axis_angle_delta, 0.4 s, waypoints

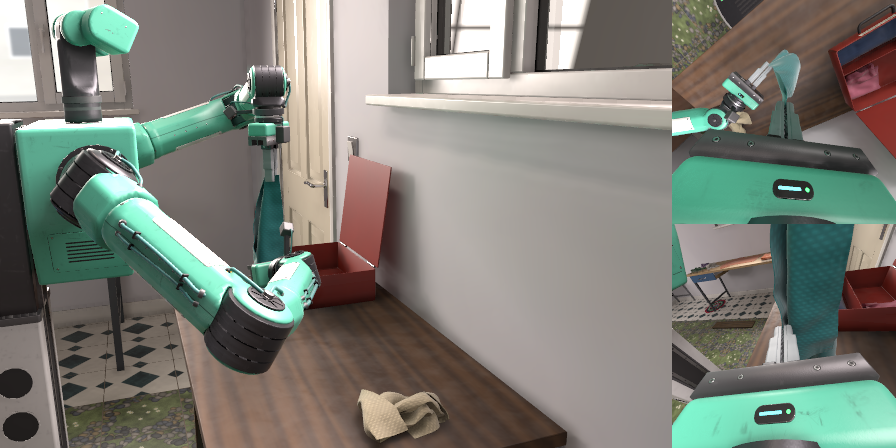R 391 -38 201, -20 95 -23, 98 21 0, 2. L 436 -5 411, -1 -1 -100, 66 75 -1, 2. Base. Camera 130 -1332 618, 32 92 -23, 94 -33 -2

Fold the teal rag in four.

right position: 0.0 -2.1 0.5; rotation: -0.91 -0.15 -0.38 5.1; gripper: 0.1
left position: -0.4 0.7 -0.5; rotation: 0.01 0.00 1.00 15.5; gripper: 0.1
base: 0.0 0.0 0.0
